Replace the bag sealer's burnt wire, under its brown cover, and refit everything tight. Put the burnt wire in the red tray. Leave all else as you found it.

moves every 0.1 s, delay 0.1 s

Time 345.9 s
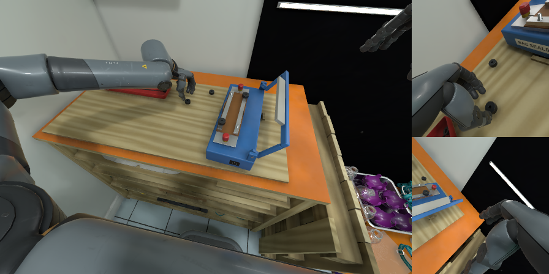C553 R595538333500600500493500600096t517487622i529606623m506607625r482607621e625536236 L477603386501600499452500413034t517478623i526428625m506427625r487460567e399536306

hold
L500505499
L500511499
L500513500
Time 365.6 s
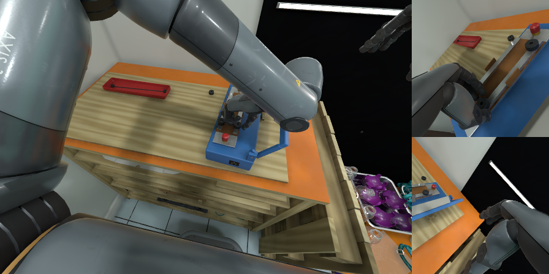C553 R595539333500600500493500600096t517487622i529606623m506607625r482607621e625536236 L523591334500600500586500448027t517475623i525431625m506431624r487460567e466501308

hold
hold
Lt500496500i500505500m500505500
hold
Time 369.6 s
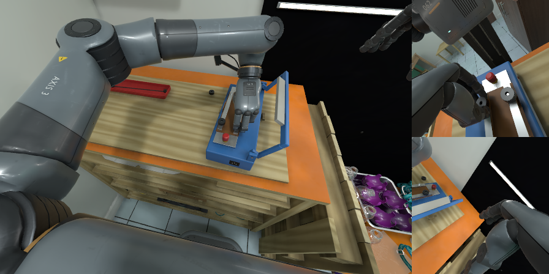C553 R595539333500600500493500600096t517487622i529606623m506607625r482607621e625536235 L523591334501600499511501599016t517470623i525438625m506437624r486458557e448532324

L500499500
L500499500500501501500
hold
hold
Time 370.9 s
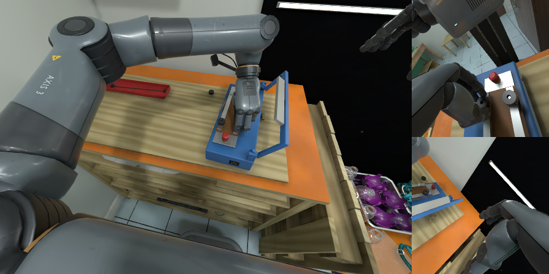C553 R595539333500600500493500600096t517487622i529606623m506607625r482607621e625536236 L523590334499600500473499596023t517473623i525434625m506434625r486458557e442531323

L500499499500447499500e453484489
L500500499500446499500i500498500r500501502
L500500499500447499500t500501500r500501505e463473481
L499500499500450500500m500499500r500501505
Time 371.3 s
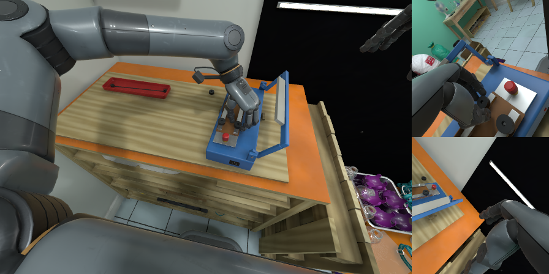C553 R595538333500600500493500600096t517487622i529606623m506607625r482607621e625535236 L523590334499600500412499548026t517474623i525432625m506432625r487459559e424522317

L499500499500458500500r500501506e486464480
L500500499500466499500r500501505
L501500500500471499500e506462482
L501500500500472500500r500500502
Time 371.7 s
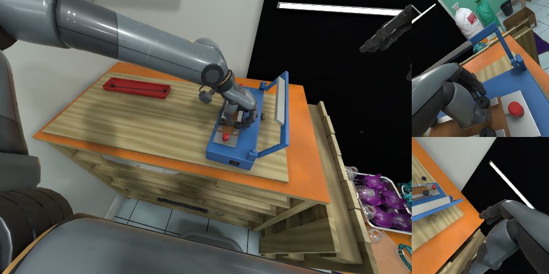C553 R595539333500600500493500600096t517487622i529606623m506607625r482607621e625536236 L523591334500600499400500494027t517475623i525431625m506431625r487460565e422506309

L500499499501474500500e518463480
L499500498500476500500r500500501
L500501498500477500500
L500500501500477500500
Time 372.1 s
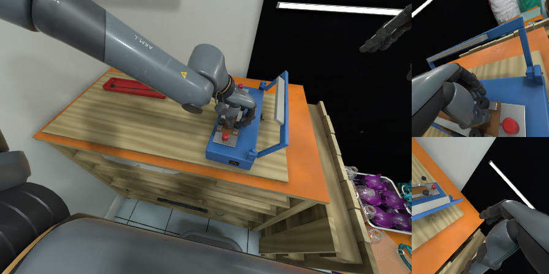C553 R595538333500600500493500600096t517487622i529606623m506607625r482607621e625536236 L523590333499600499409499458027t517475623i525431625m506431625r487460566e426497305

L500500502500471499500
L501500501500459499500
L502499499500450500500e524499508
L502499500501447500500
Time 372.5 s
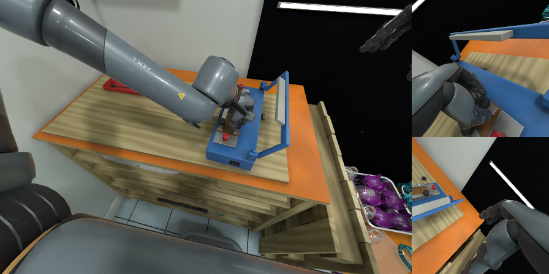C553 R595538333500600500493500600096t517487622i529606623m506607625r482607621e625535236 L523591334500600498447499415027t517475623i525431625m506431625r487460567e429500308

L501500500501445500500e550488502
L501500501500446500500
L500500500500445501500e553496498
L500500499499445501500
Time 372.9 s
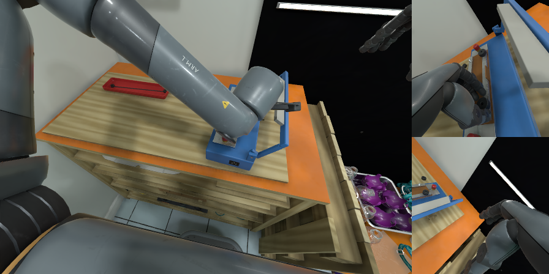C553 R595539333500600500493500600096t517487622i529606623m506607625r482607621e625535236 L523591334501600500526499404027t517475623i525431625m506431625r487460567e450497309

L500500499500447501500e544506498
L500500500500450501500
L501501499499460500500
L501501498499479500500
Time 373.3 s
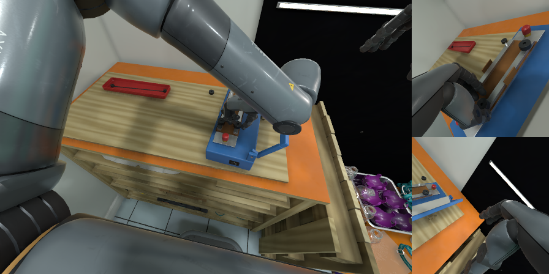C553 R595538333500600500493500600096t517487622i529606623m506607625r482607621e625535236 L523590335501600500580500440027t517475623i525431625m506431625r487460567e463500309

hold
hold
hold
L500500500t500496500i499506500m500505500
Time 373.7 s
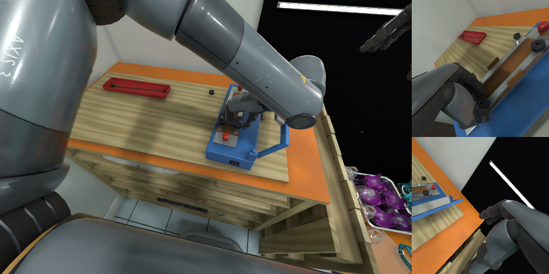C553 R595538333500600500493500600096t517487622i529606623m506607625r482607621e625536236 L524590334501600500586500450027t517475623i525431625m506431625r487460567e466501309

Lt500495500
Li499507500m500506500
Lt500499500i500502499m500506500
Lt500501500m500506500
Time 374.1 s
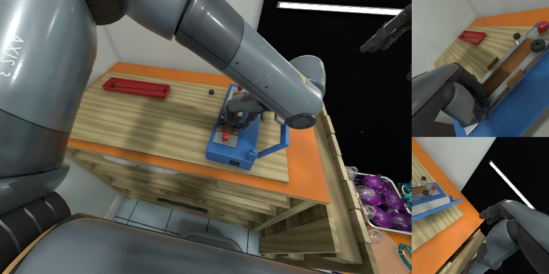C553 R595538333500600500493500600096t517487622i529606623m506607625r482607621e625535236 L523590334500600500586500449019t517472624i525436625m506437625r487460567e466501309

Lt500497499i500505499m500501499
Lt501488497i499508498m500503497r500500498
Lt502483495i499510497m500506496r500500497
L500500500500507500500t501485496i499509497
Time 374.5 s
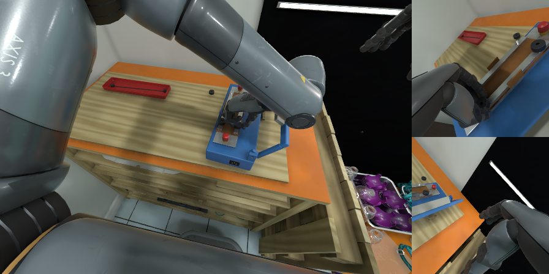C553 R595538333500600500493500600096t517487622i529606623m506607625r482607621e625535236 L523591334500600500586500449017t517471623i525438625m506438624r487460565e466501309

L500500500500525500500m500506498r500500497e487491498
L499499500500541500500t502486496r500500497
L499499499500550500500t502485496i499510498r500500497
L499500499500553500500t502483495i499511497m500507497r500500497e457493501
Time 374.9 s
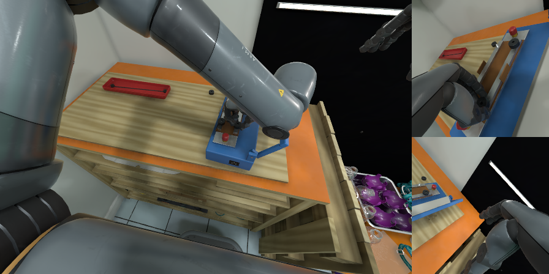C553 R595539333500600500493500600096t517487622i529606623m506607625r482607621e625536236 L523591334500600500556500417016t517471623i525438625m506439624r487460562e460499309

L500500499500554500500t502481494i499512496m500507497
L499500499500554500500r500499497e448503500
L499500499499554499500
L499500499499553499500e451511497
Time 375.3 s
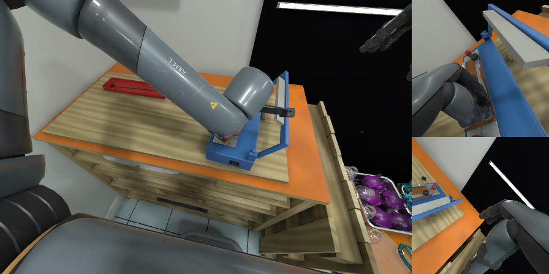C553 R595538333500600500493500600096t517487622i529606623m506607625r482607621e625535236 L524591334500600500478499402015t517470623i525438625m506439624r487459558e440497309

L498500500500555500500r500499499
L498500500500550500500e477499492
L499500500499534499500e495489490
L499500500499523499500
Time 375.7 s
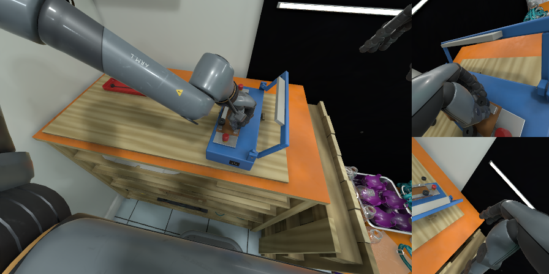C553 R595539333500600500493500600096t517487622i529606623m506607625r482607621e625535235 L523591333500600499415500448015t518470623i525437625m506439624r487458557e425499305

L499500500500520500500
L499499501500519500500e515484492
L499499501500518500500e504500501
L500500501500521500500e483529517
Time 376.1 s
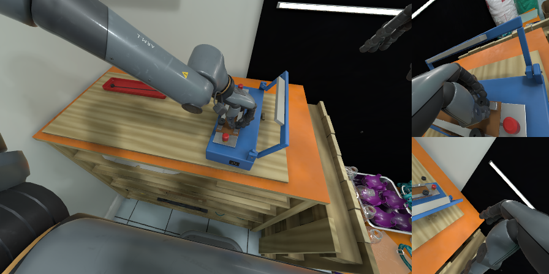C553 R595539333500600500493500600096t517487622i529606623m506607625r482607621e625536236 L523591334500600499404500472015t518470623i525437625m506439624r487458557e428494303

L500500501500526501500e474551527
L499500501500529501500t500482494r500499499
L499500501500531500500
L499499501500539500500
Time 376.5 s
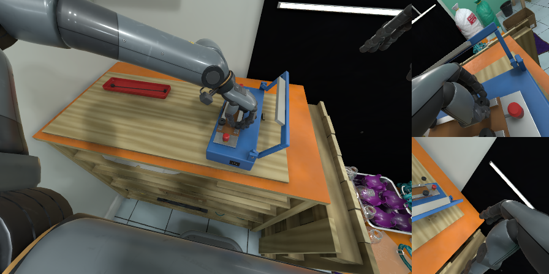C553 R595539333500600500493500600096t517487622i529606623m506607625r482607621e625535235 L524591333500600500401500511015t518470623i525437625m506439624r486457556e421510311

L499499501500547500500e519536521
L499500501500552500500
L500500501500555500500e541524517
L500499501500554501500
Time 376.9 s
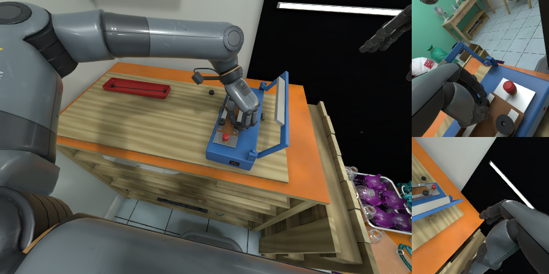C553 R595539333500600500493500600096t517487622i529606623m506607625r482607621e625535235 L523591334501600500440501580015t517470623i525437625m506439624r486457556e432528321

L500499501501554501500e549513509
L500500501501552501500
L500499501501546501500e542500500
L500499501501528501500
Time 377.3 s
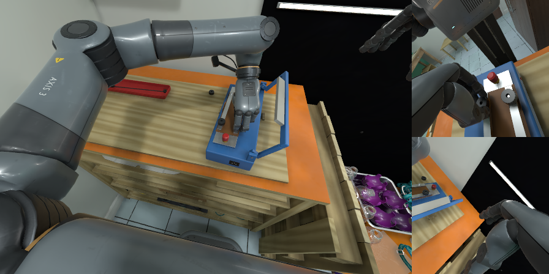C553 R595539333500600500493500600096t517487622i529606623m506607625r482607621e625535235 L523591334501600499513501599015t517470623i525437625m506439624r486457556e451532324

L500499500501510501500
hold
hold
L500499500501500501500
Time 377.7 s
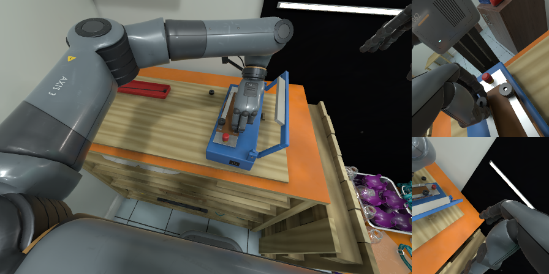C553 R595538333500600500493500600096t517487622i529606623m506607625r482607621e625535235 L523591334501600499521501598015t517470623i525438625m506439624r486457556e453532323

hold
Lt500490497i499507498m500505498
L500499501501499500500t500499500i500501500m500501500
Lt500501500i500499500m500499500
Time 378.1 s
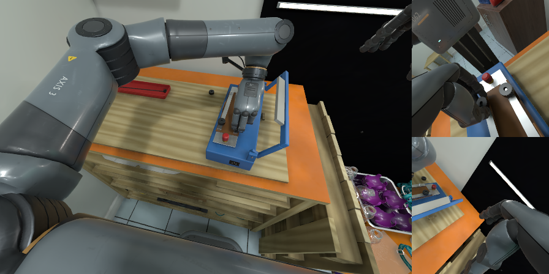C553 R595538333500600500493500600096t517487622i529606623m506607625r482607621e625535236 L523591334500600500521500598017t517471623i525437625m506438625r486457556e453532324

L500499501500498500500t500501500i500499500m500498500
L500500500500490500500t500502500i500498500m500498500
L499500500500474500500t500502500m500498500e479495500
L499500500500460500500t500503500i500497500m500497500
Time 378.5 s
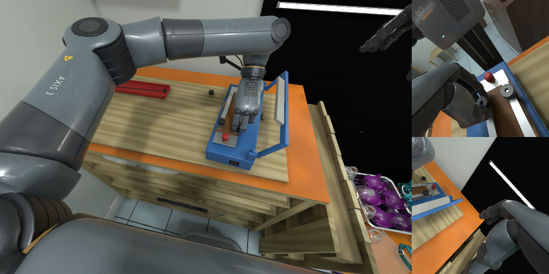C553 R595539333500600500493500600096t517487622i529606623m506607625r482607621e625535236 L523590334500600500509500600021t517472623i525434625m506436625r486457556e451532324

L499499500500451500500r500500501e458489496
L499500499500447500500t500501500m500497500
L499500499500446499500i500499499r500501505e454481487
L499500499500446499500r500503507
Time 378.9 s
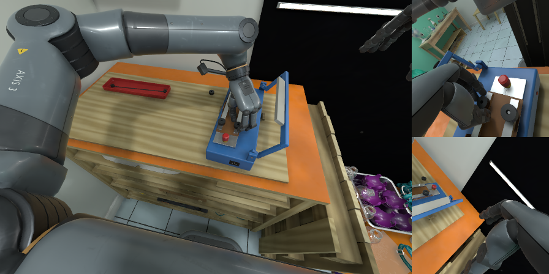C553 R595539333500600500493500600096t517487622i529606623m506607625r482607621e625535236 L523591334499600500431499573026t516475623i525432625m506432625r486457558e430525320

L500499499500448499500r500502507e468468479
L501500499500452499500r500501505
L501500499500460499500r500500503e493460479
L501500498500468499500r500500502
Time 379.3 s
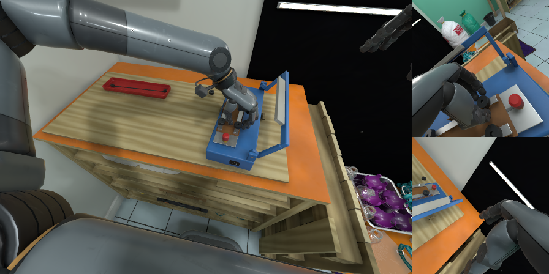C553 R595539333500600500493500600096t517487622i529606623m506607625r482607621e625536236 L523591334500600499401500511027t516475623i525431624m506432625r487460565e422510312

L500500499500470500500
L500500499500475500500e530451473
L500499500501483499500e532458474
L500499502501487500500e524473480
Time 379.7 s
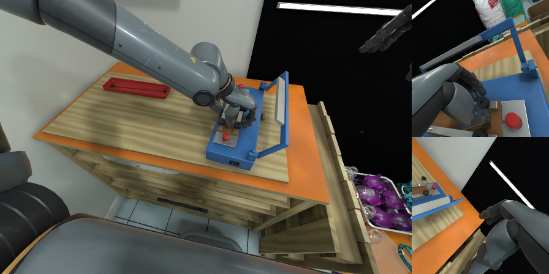C553 R595539333500600500493500600096t517487622i529606623m506607625r482607621e625535236 L523591334500600499403500477027t516475623i526431624m506432625r487460566e429495304

L499501499499489500500e508491493
L499501498499489500500
L499500500500489500500
L499499502500489500500
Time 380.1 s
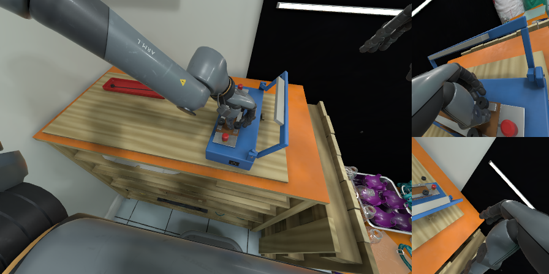C553 R595539333500600500493500600096t517487622i529606623m506607625r482607621e625535236 L523591333500600499408499460027t516475623i526431624m506432625r487460566e432490301

L500499500500489500500
L502500499500488500500
L501500500500486500500
L500500500500471500500
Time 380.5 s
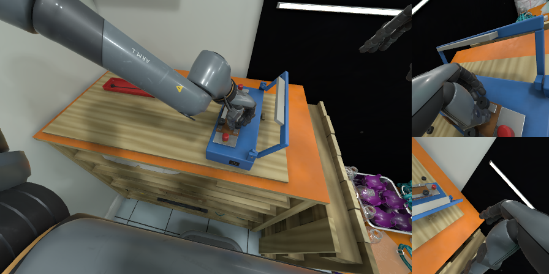C553 R595539333500600500493500600096t517487622i529606623m506607625r482607621e625536236 L523591334500600499419499442027t516475623i526431624m506432625r487460566e427496304

L500500500500454500500e517502507
L501500500501447500500e535493504
L502499500501446500500e547488500
L502500500501446500500
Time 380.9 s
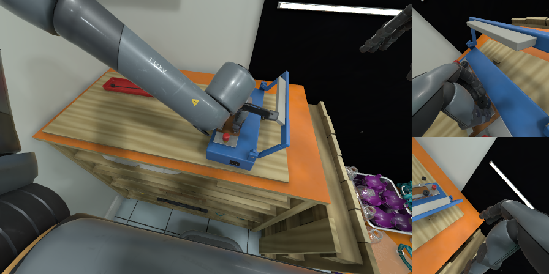C553 R595538333500600500493500600096t517487622i529606623m506607625r482607621e625535236 L523591334501600499480499402027t516475623i526431624m506432625r487460566e440495306

L501500500500446501500e553496497
L499501500499446501500
L499500499500447501500e548502494
L500500499500449501500
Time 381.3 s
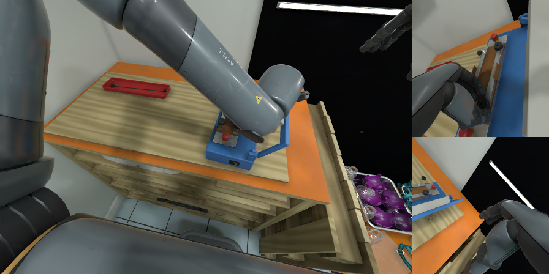C553 R595539333500600500493500600096t517487622i529606623m506607625r482607621e625535236 L523591334501600500557499418027t516475623i526431624m506432625r487460566e460495305

L501500499500455501500e533509497
L501501499499473501500
hold
L499500500500499500500
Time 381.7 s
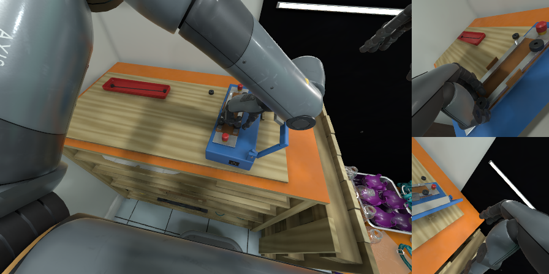C553 R595539333500600500493500600096t517487622i529606623m506607625r482607621e625535236 L523591334500600500586500449027t516475623i526431624m506432625r487460566e469497305

hold
hold
Lt500498500i500502500m500504499
Lt500496500i500504500m500506499
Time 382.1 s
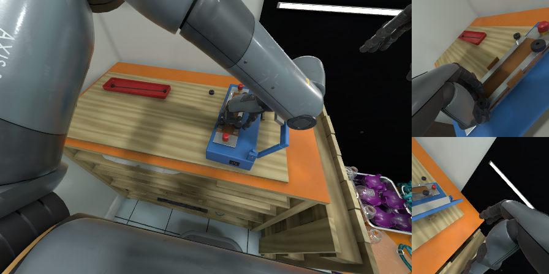C553 R595539333500600500493500600096t517487622i529606623m506607625r482607621e625535236 L523591334500600500586500450026t517474623i525432624m506432625r487460566e469497305

Li500504500m500505500
Lt500496500i500505500m500504500
Lt500501500i500505500m500499500
Li500505500
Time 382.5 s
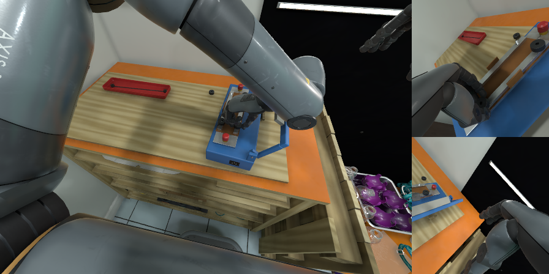C553 R595539333500600500493500600096t517487622i529606623m506607625r482607621e625535236 L523591334500600500586500449019t517472624i525437625m506436625r487460566e469497305

Lt500499500i500500499m500502500
Lt501486497i500505498m500508498r500500499
L500500499t502477493i499510497m500512496r500500497
Lt502480494i499509497m500509496
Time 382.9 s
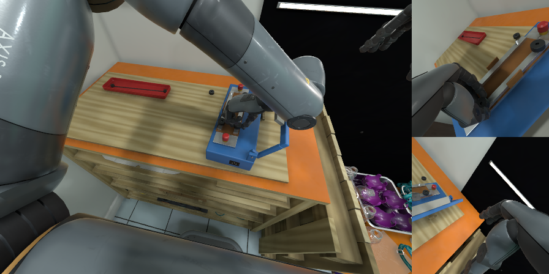C553 R595539333500600500493500600096t517487622i529606623m506607625r482607621e625535236 L523591334500600500586500449016t517470623i525438624m506437625r487460565e469497305

L500500499500503500500t502479493i499510497m500511495r500500497
L499500500500518500500r500500497
L499500500500534500500r500500497
L499500499500546500500r500500497e469487498
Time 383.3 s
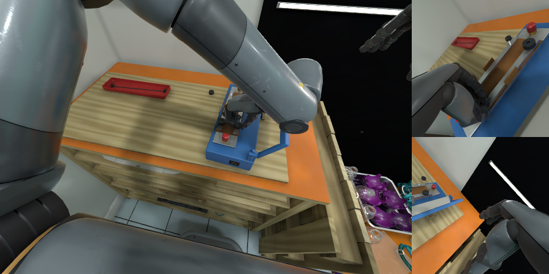C553 R595539333500600500493500600096t517487622i529606623m506607625r482607621e625535236 L523591334500600500570500428015t517470623i525439624m506438624r487460561e464495305

L499500499500552500500t502476491i499511496m500512495r500500497
L499500500500554500500t503473489i499513495m500513494
L499500500499554499500t503470488i499515494m500515493r500499498e450499502
L498500500499555499500
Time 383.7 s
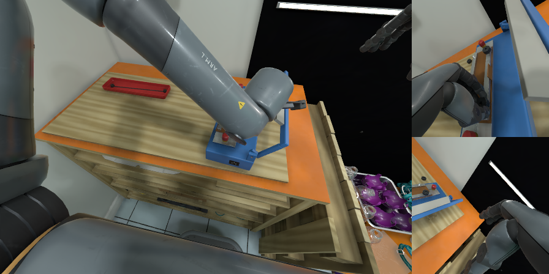C553 R595538333500600500493500600096t517487622i529606623m506607625r482607621e625535236 L524591334500600499508499400015t517470623i525439624m506438624r487459559e452493305

L498500500500555500500i499514495r500499499e449509502
L498500500500554500500r500499499
L498500500500552499500e469505496
L498500501500539499500
